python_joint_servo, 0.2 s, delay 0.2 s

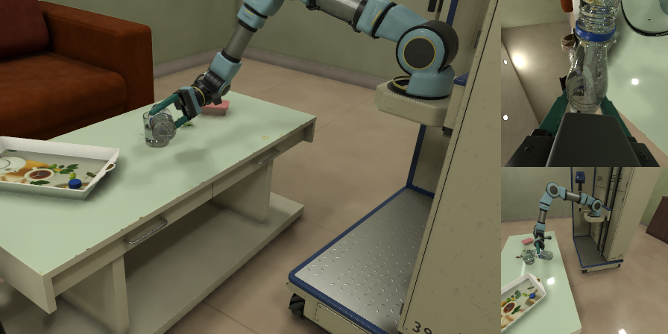R joints 83 68 13 89 -95 -65 130, 548 -651 131, 97 10 -23, -25 24 -94, 54. Torso joints 392. Camera 1264 295 630, -67 -57 -47, -67 74 6
arm.servo_j([1.451, 1.195, 0.219, 1.551, -1.659, -1.129, 2.268])
arm.gripper.move(0.054)
torso.move(0.392)

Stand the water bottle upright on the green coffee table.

arm.servo_j([1.445, 1.190, 0.214, 1.558, -1.653, -1.110, 2.239])
arm.gripper.move(0.052)
